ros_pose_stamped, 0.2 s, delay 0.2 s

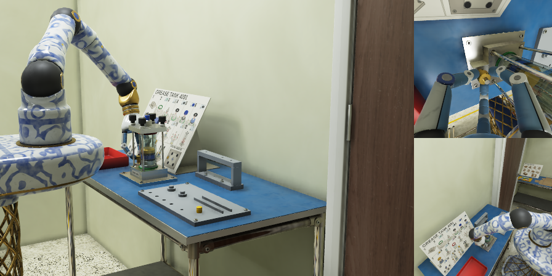R 439 224 57, 0 -38 -92, -55 -77 32, 22, tips 0 -16 145, 19 10 148, -16 12 146. Base. Camera -327 -1491 472, 51 84 -19, 85 -52 0
pose: {position: {x: 0.4388, y: 0.2237, z: 0.0574}, orientation: {x: 0.939, y: -0.284, z: 0.057, w: 0.186}}
gripper: {position: 0.0222}
thumb: {thumb_x: 0.0000, thumb_y: -0.0162, thumb_z: 0.1449}
index: {index_x: 0.0186, index_y: 0.0095, index_z: 0.1481}
middle: {middle_x: -0.0162, middle_y: 0.0121, middle_z: 0.1458}
base: {forward: 0.0000, left: 0.0000, turn_left: 0.000}

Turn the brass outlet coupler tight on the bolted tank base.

pose: {position: {x: 0.4378, y: 0.2225, z: 0.0564}, orientation: {x: 0.980, y: -0.024, z: 0.004, w: 0.196}}
gripper: {position: 0.0283}
thumb: {thumb_x: 0.0000, thumb_y: -0.0203, thumb_z: 0.1448}
index: {index_x: 0.0200, index_y: 0.0105, index_z: 0.1471}
middle: {middle_x: -0.0186, middle_y: 0.0133, middle_z: 0.1458}
base: {forward: 0.0000, left: 0.0001, turn_left: 0.000}
